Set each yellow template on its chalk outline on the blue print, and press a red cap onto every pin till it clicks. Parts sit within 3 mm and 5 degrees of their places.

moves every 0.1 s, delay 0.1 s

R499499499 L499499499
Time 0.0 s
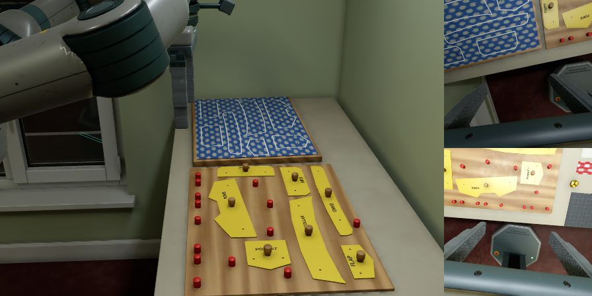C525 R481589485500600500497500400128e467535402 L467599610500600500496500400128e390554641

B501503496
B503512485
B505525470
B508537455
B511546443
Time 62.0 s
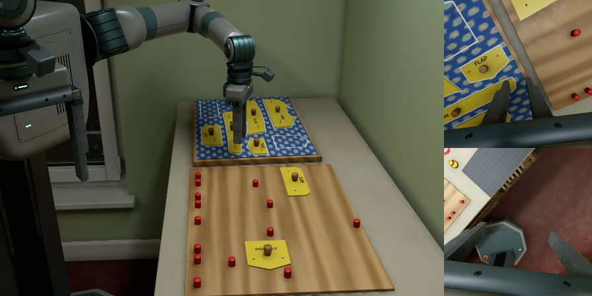C525 R433589409500600500420500439128e366546363 L513650586499600501468501405033e480572663

L525499414499521500500e582465422
L523499413499521500500
L520499412499522500500
L517500412499522500500
L513499411499522500500e548486412
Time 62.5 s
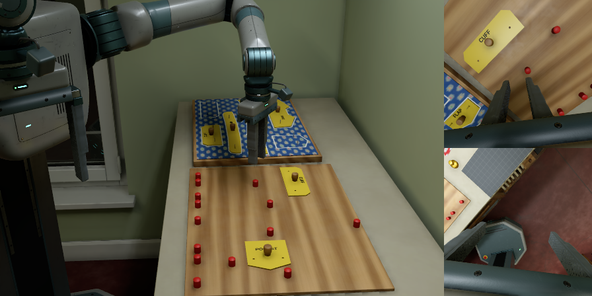C525 R433589409500600500420500439128e366546363 L522650553500600501443501418033e511558633

L510499411498521500500e540489410
L507499411498521499500e533492409
L504499410499521499500e527495409
L501499411499521499500e520497410
L498499411499521500500
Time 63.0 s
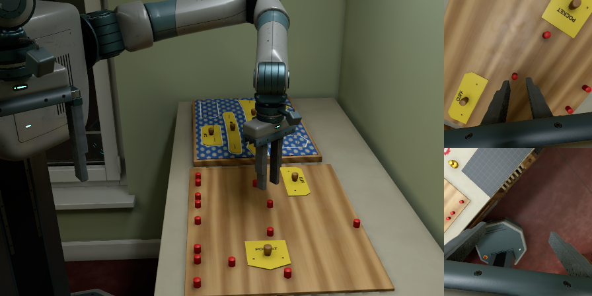C525 R433589409500600500420500440128e365546363 L526650518500600501422501438033e526554598

L495501414499521500500
L492502418499520500500
L490504428499518500500e500508427
L490507440499515500500
L493510458499511499500
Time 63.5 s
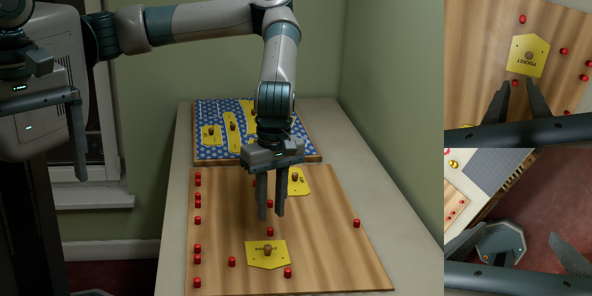C525 R433589408500600500420500440128e365547363 L524651485500600501408500462033e529555564

L495513474
L497510487
hold
L499502499499501500500
hold
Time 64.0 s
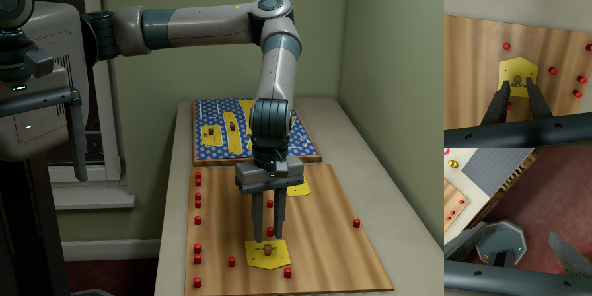C525 R432589408500600500420500440128e365546363 L522655473500600501404500471033e528558553

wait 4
L500499502
hold
hold
L500507502
L500515503500499500500
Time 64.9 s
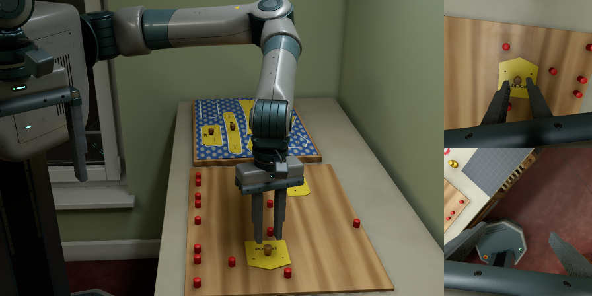C525 R432589408500600500420500440128e365546363 L522655473500600500404500471033e528558553

L500521503
L501522502
L500518501
L500513501
hold
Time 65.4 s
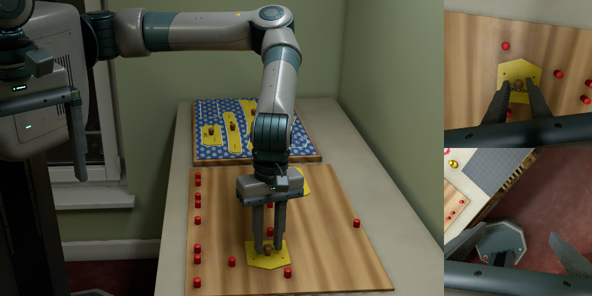C525 R432589408500600500420500440128e365546363 L522663474500600500404500471033e529563552

L499503501499500500468
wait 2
L500500501500500500500
L500499501
L500492501
L500483502e499487500
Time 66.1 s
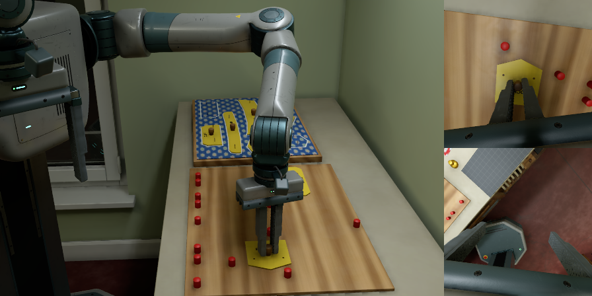C525 R432589408500600500420500439128e365546363 L522664474500600500404500471017e529564552

L500471505500499500500e500482506
L501464511500497500500e500476512
L504464527500492500500
L508470544500487500500
L512479563500481500500
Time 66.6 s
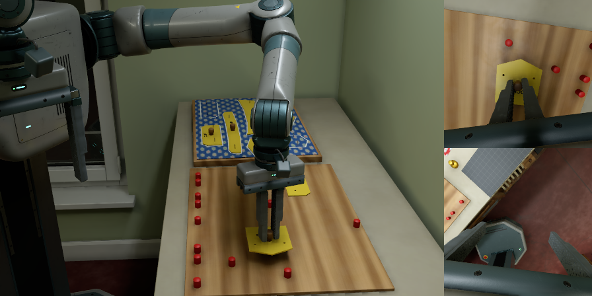C525 R432589408500600500420500439128e365546363 L523655476500600500405500468017e529557556

L515485575500477500500
L515492583500474500500e495494579
L515495586500473500500e490496581
L515498587501472501500e486499580
L516499588501472501500e481504580
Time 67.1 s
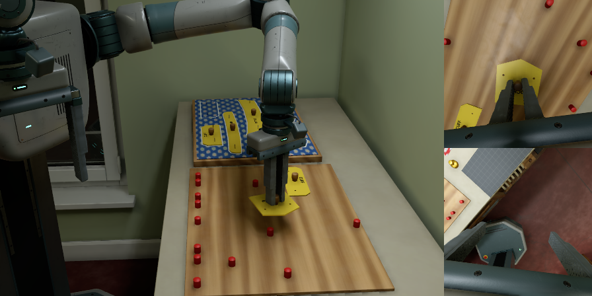C525 R433589409500600500420500439128e365546363 L529649504501600499419500441017e529553585

L516499588501471501500e476506579
L516500588501472500500e471508578
L516499587501472500500e466508577
L515500588501472500500e463510571
L516499587501471500500
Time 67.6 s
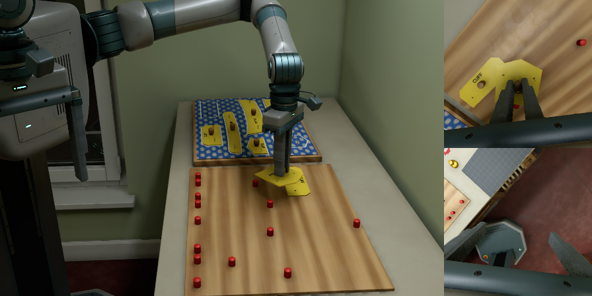C525 R433589409500600500420500440128e365546363 L536649538500600500447500415017e519555617

L515499587501471500500
L516499587501472500500
L515499587500472500500
L515499587501472499500
L515499587501472499500
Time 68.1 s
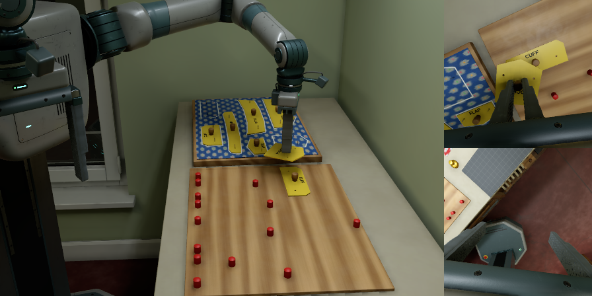C525 R433588409500600500420500440128e365546363 L544649571499600500483500402017e503561643

L515501584501472500500
L514503580501473500500
L512505570501476500500
L510508558501480500500
L507511541501487499500
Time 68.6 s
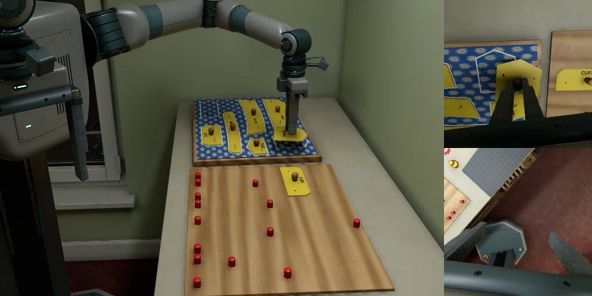C525 R433588409500600500420500440128e365546363 L551650603499600500520500402017e487568658

L504513525501492499500
L501510513
hold
hold
L499499500
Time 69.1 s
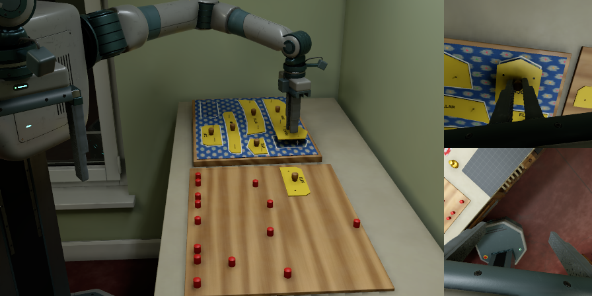C525 R433588409500600500420500440128e366546363 L553654614500600500532500405017e483570660

hold
hold
hold
hold
L499498498
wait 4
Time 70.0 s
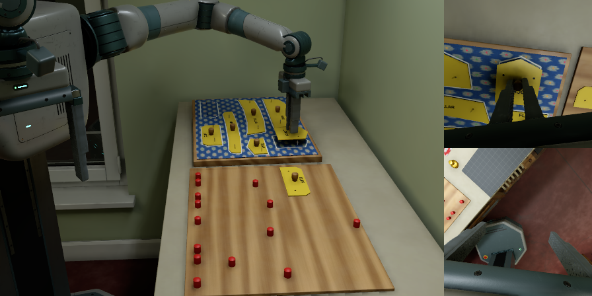C525 R433588409500600500420500439128e366546363 L553654614500600501532500405017e483570660

L498501499499500500500
L497504498
L497508499
L497509499
L498510499
L499510499
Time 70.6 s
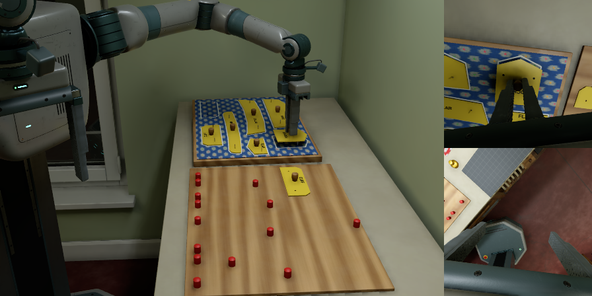C525 R433588409500600500420500439128e366546363 L552656614500600500532500405017e483570660

L499510500
L499509500
hold
hold
hold
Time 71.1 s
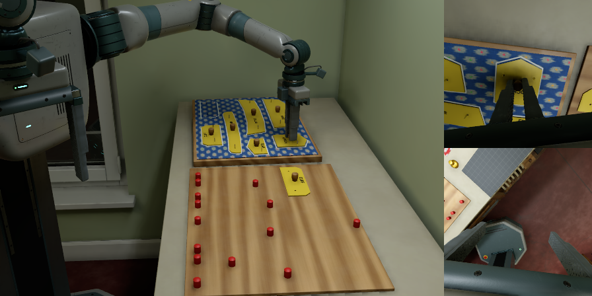C525 R433588409500600500420500440128e366546363 L552661613500600500531500405017e484570660

hold
L499499500500501500510
L499499500500501500509
hold
hold
L499494500
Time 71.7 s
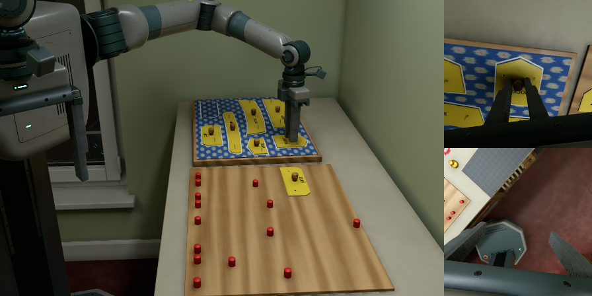C525 R433588409500600500420500440128e366546363 L552661613500600500531500405026e484570660

L499486500
L498479496500500500507
L498474488500501500500
L497475474500504500500
L497480458500506500500
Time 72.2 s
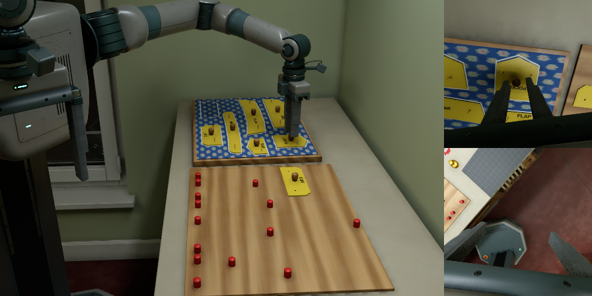C525 R433588409500600500420500440128e366546363 L552655612500600500530500405033e484570660

L496486444500508500500
L495491434500509500500e534487473
L494494428500509500500e539485467
L494496426500509500500e542482462
L494498426500509500500e543485458
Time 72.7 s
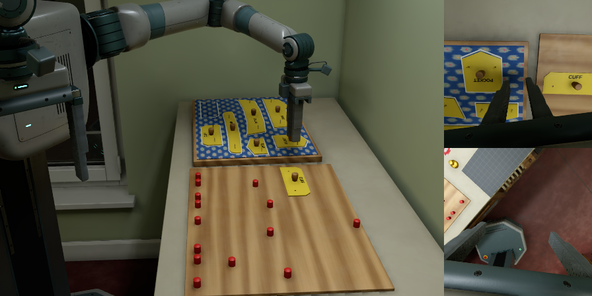C525 R433588409500600500420500439128e366546363 L551651589500600500520500402033e493566653

L494500426500509500500e543486454
L494503430499509500500
L494506437499509500500
L495509449499508500500
L496512465500506500500
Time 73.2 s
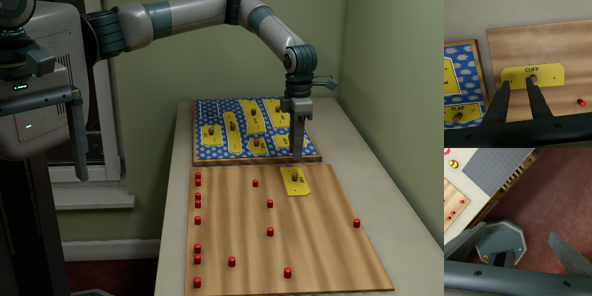C525 R433589409500600500420500439128e366546363 L548652562500600500508500400033e509561636

L498511479499504500500
L498508490
hold
L499500499
hold
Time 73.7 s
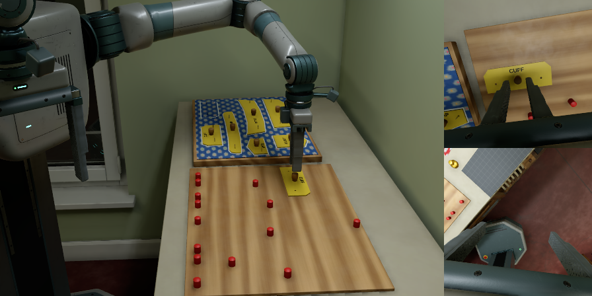C525 R433588409500600500420500439128e365546363 L547655555500600500503500400033e514562629

hold
L500507501
L500514501501500499500
L500521501
L499521501
L499517501e504505494
